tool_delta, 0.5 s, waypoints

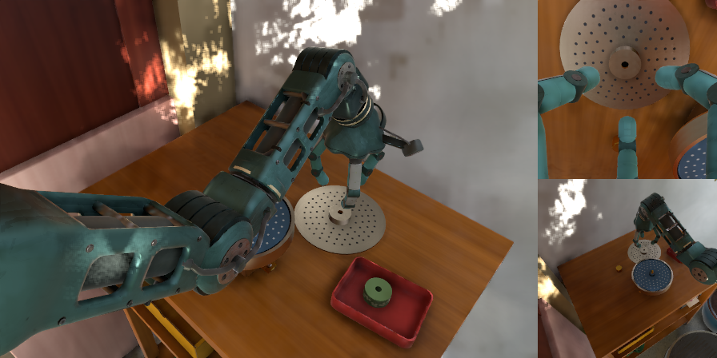R 132 497 519, -1 100 0, -87 -1 -50, 57, tips 0 -36 152, 32 18 152, -32 18 153. Camera 583, 0 68 73, 100 0 0

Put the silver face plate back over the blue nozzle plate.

R500498529501500500501t500500500i500500500m501499500
